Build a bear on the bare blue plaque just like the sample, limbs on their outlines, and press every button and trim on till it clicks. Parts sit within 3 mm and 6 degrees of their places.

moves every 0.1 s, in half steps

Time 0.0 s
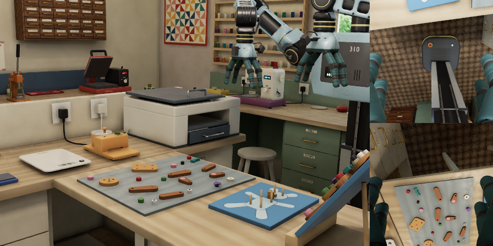C512 R552542625500600500558500419112t519434631i519566631m481566631r481434631e565473699 L598532559500600500442500581112t519566631i519434631m481434631r481566631e660496519

R503498501 L503500501
hold
hold
hold
hold
R503500501
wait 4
R503494501 L503494501
R503482501e499482496 L503480501e500482500
R503462501e499464496 L503462501e500464500
R503444501e499448498 L503444501e498448501
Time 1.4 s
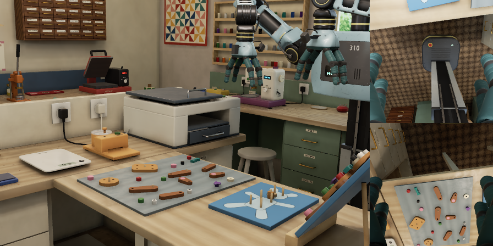C512 R552540625500600500558500419112t519434631i519566631m481566631r481434631e565471700 L598529559500600500442500581112t519566631i519434631m481434631r481566631e660494519

R503432501e501440497 L503432501e498440501
R503432501e501440497 L503432501e498440501
R503436501e501440497 L503436501e498442501
R503440501e499442496 L503442501e498444501
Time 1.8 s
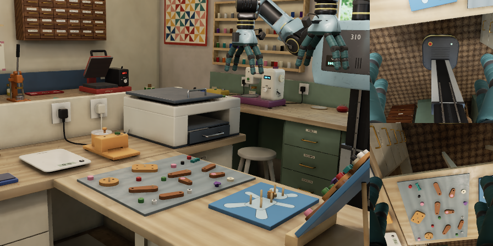C512 R552529625500600500558500419112t519434631i519566631m481566631r481434631e566461700 L598519559500600500442500581112t519566631i519434631m481434631r481566631e660484519

R503442501e499442496 L503442501e500444500
R503450501e496444495 L503450501e499446498
R503466501e494456496 L503464501e501458497
hold
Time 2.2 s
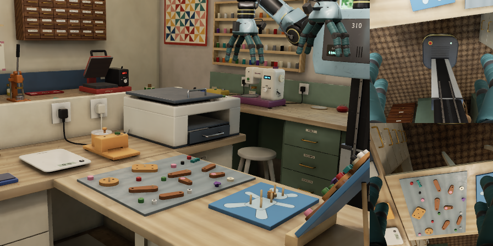C512 R552521625500600500558500419112t519434631i519566631m481566631r481434631e565452700 L598511559500600500442500581112t519566631i519434631m481434631r481566631e660476519

hold
R502496499 L502498499
hold
hold
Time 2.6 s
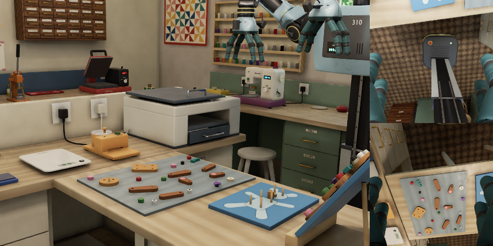C512 R552521625500600500558500419112t519434631i519566631m481566631r481434631e565451699 L597510559500600500442500581112t519566631i519434631m481434631r481566631e660474519

hold
B500500501
B501498506
B502495515
B504492526
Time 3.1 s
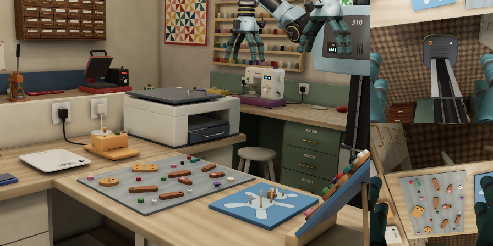C512 R552520623500600500560500420112t519434631i519566631m481566631r481434631e563451698 L599510558500600500440500580112t519566631i519434631m481434631r481566631e662474519

B506489537
B507485547
B508483555
B510481563
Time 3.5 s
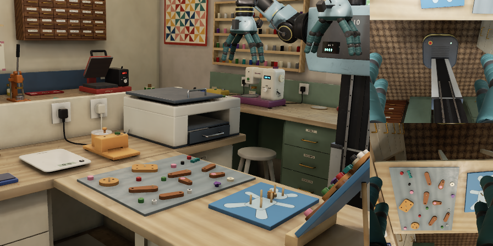C512 R549520612500600500570500428112t519434631i519566631m481566631r481434631e551451687 L604510553500600500430500572112t519566631i519434631m481434631r481566631e672474523

B511479569
B512477575
B513476579
B514475581
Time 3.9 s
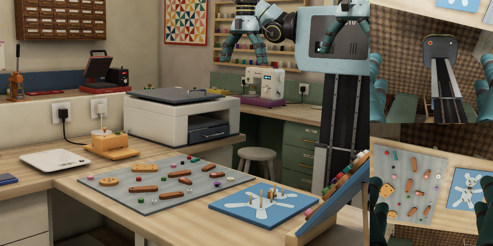C512 R548520593500600500583500445112t519434631i519566631m481566631r481434631e533451667 L614510547500600500416500555112t519566631i519434631m481434631r481566631e687474532

B513475582
B513475582
B513476581
B513477577
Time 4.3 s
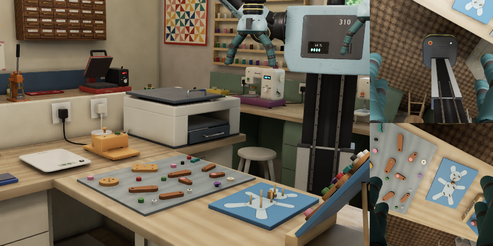C512 R551520572500600500594500466112t519434631i519566631m481566631r481434631e519451640 L626510543500600500406500533112t519566631i519434631m481434631r481566631e700474546

B512478572
B511480567
B509482560
B508484552
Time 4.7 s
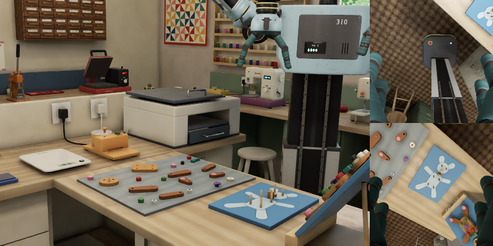C512 R558521555500600500599500486112t519434631i519566631m481566631r481434631e513451616 L637510542500600500401500514112t519566631i519434631m481434631r481566631e709474560

B506487542
B505490532
B503493522
B502496512
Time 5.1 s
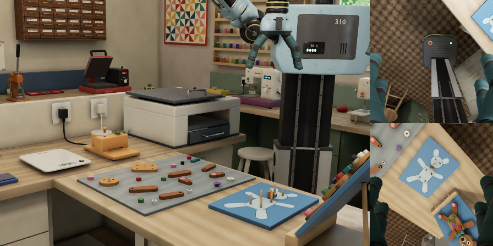C512 R562520547500600500600500496112t519434631i519566631m481566631r481434631e512451603 L643510542500600500400500504112t519566631i519434631m481434631r481566631e713474567

hold
hold
R499500504500498500500t500501500i500499500m500499500r500501500
R490512508500488500500t500512500i500488500m500488500r500512500
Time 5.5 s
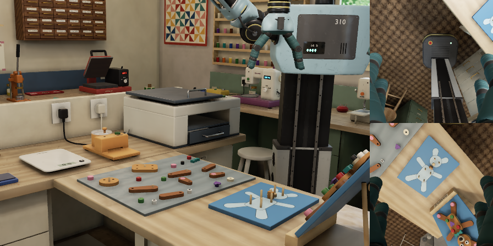C512 R563520547500600500600500497112t519434631i519566631m481566631r481434631e512451602 L643510542500600500400500503112t519566631i519434631m481434631r481566631e713474568

R476528511500474500500
R455550518500454500500t500511500i500489500m500489500r500511500
R441570525500436500500t500510499i500490499m500490499r500510499
R429586534500420500500t500511500i500490500m500490500r500510500
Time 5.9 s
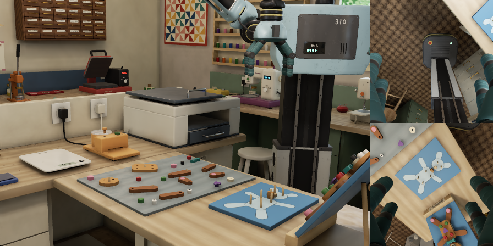C512 R557527549500600500599500517088t519448631i519552631m481552632r481448632e506456604 L643510542500600500400500503112t519566631i519434631m481434631r481566631e713474568

R426594541500410500500t500511500i500489500m500489500r500511500
R428598547499406503500t500512500i500489500m500489500r500511500e434602547
R431598552499404503500t500512500i500489500m500489500r500511500
R437596554499404503500t500512500i500489500m500489500r500511500
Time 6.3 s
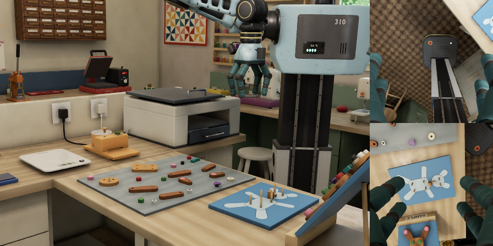C512 R545542555501600500578500562061t519463631i519540631m481540631r481460631e496472612 L643510542500600500400500503112t519566631i519434631m481434631r481566631e713474568

R442594559501402502500t500512500i500489500m500489500r500511500
R450594562501402502500t500505500i500488500m500488500r500512500e477724591
R457592564500402500500t500505500i500495500m500495500r500505500e507730602
R458592568499404503500t500503500i500494500m500494500r500506500
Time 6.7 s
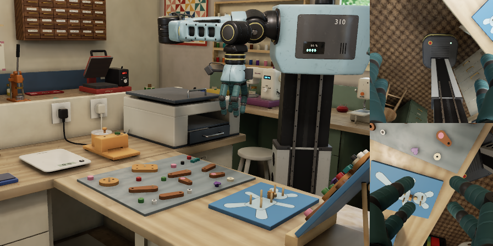C512 R537557564501600500535500594039t519473631i519528632m481528632r481472632e491504626 L643510542500600500400500503112t519566631i519434631m481434631r481566631e713474568

R458590572499404503500t500505499i500494499m500494499r500506499
R459588576499406504500t500512497i500482495m500482495r500518495
R462588579499404504500t500504499i500494498m500494498r500506498
R465588580499404504500t500498501i500502501m500502501r500498501e544520612
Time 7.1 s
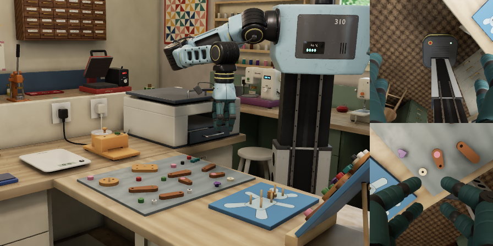C512 R531572575502600499484501599019t519482629i519517629m481517629r481483629e498521644 L643510542500600500400500503112t519566631i519434631m481434631r481566631e713474568

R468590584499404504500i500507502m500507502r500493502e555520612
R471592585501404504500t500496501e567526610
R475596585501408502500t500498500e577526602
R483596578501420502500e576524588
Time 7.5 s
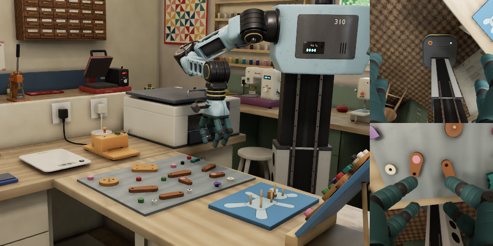C512 R526587587501600500437501577031t519476631i519523631m481523631r481477631e508525662 L643510542500600500400500503112t519566631i519434631m481434631r481566631e713474568

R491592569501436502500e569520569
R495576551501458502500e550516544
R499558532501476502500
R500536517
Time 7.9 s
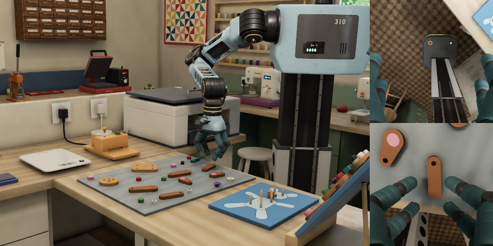C512 R525600596500600500417500556032t519476631i519524631m481524631r481476631e517527670 L643510542500600500400500503112t519566631i519434631m481434631r481566631e713474568

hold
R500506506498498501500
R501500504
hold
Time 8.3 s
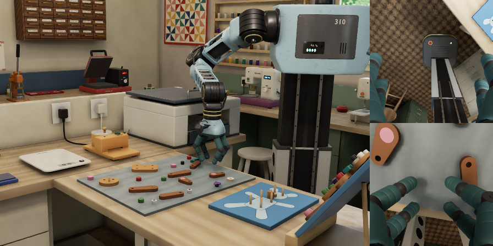C512 R525602597500600500416500555032t519476631i519524631m481524631r481476631e518527671 L643510542500600500400500503112t519566631i519434631m481434631r481566631e713474568

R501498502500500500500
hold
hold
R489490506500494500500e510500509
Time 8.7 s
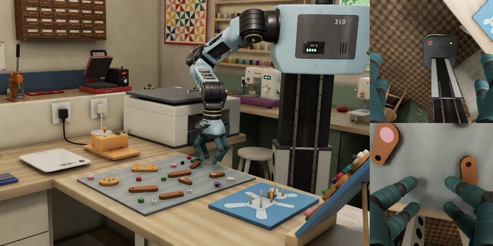C512 R525602597500600500416500555032t519476631i519524631m481524631r481476631e518527671 L643510542500600500400500503112t519566631i519434631m481434631r481566631e713474568

R475482513500486500500e522500520
R454484525500476500500e533502528
R439494532500468500500e538504529
R439502532500468500500e534504524
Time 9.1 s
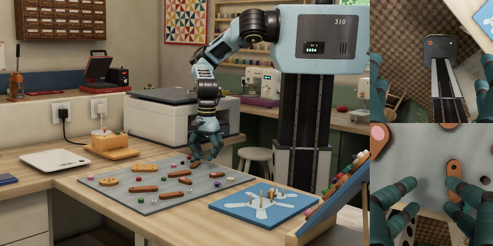C512 R519600600500600500411500546032t519476631i519524631m481524631r481476631e522528674 L643510542500600500400500503112t519566631i519434631m481434631r481566631e713474568

R450506526500474500500e524504515
R470504517
hold
hold
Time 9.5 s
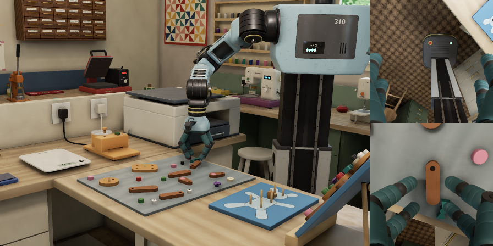C512 R512601603501600500406501535032t519476631i519524631m481524631r481476631e525528676 L643510542500600500400500503112t519566631i519434631m481434631r481566631e713474568

hold
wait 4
R503498503
hold
hold
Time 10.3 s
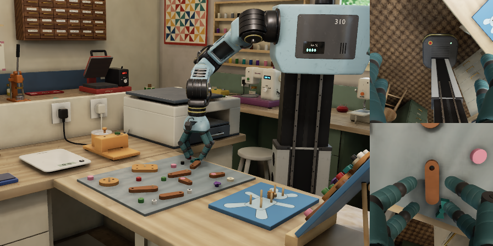C512 R512601603500600500406500535032t519476631i519524631m481524631r481476631e525528677 L643510542500600500400500503112t519566631i519434631m481434631r481566631e713474568

hold
hold
R499508503e506510498
R498518501e513520495
R498528501e519526493
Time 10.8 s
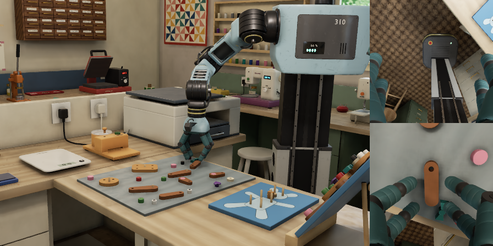C512 R512602603500600500406500535032t519476631i519524631m481524631r481476631e526529676 L643510542500600500400500503112t519566631i519434631m481434631r481566631e713474568

R500532500e521528493
R501528502e514522493
R501522502e509514495
hold
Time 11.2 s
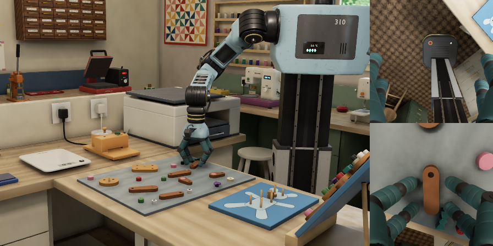C512 R512607603501600500406500535032t519476631i519524631m481524631r481476631e528533675 L643510542500600500400500503112t519566631i519434631m481434631r481566631e713474568

R501506502
hold
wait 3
R501500502
R501502502
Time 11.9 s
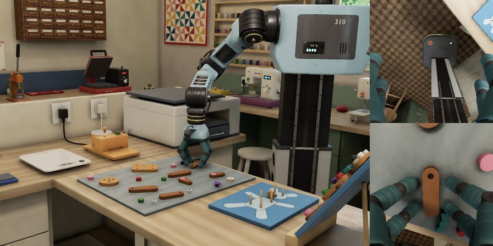C512 R512608603500600500406500535032t519476631i519524631m481524631r481476631e528533675 L643510542500600500400500503112t519566631i519434631m481434631r481566631e713474568

R501504502
hold
hold
hold
Rt500511500i500490500m500490500r500510500
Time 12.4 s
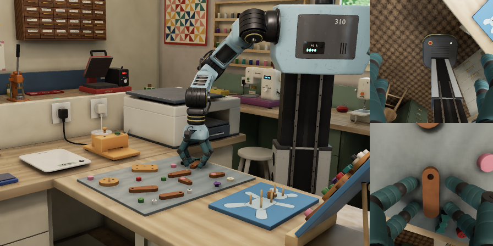C512 R512608603500600500406500535031t519476631i519524631m481524631r481477631e528533675 L643510542500600500400500503112t519566631i519434631m481434631r481566631e713474568

Rt500503499i500495499m500495499r500505499
Rt500506498i500489497m500489497r500510497
Rt500507498i500487496m500487496r500512496
hold
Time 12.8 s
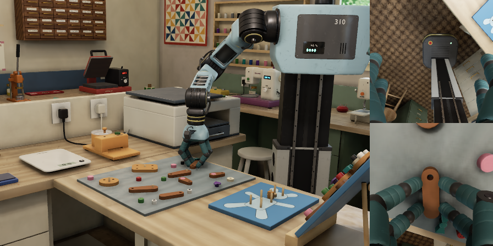C512 R512608603500600500406500535016t519483630i519515630m481517630r481483630e528533675 L643510542500600500400500503112t519566631i519434631m481434631r481566631e713474568

Rt500506499
hold
hold
R504484501
R512470498
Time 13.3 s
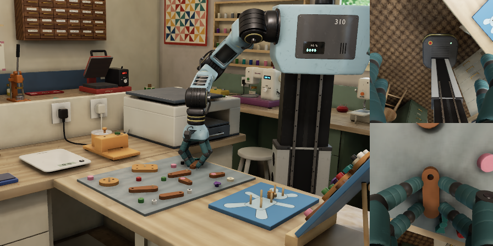C512 R512608603500600500406500535016t519483630i519515630m481516630r481483630e528533675 L643510542500600500400500503112t519566631i519434631m481434631r481566631e713474568

R534466488
R552476479
R556492478
R546504481
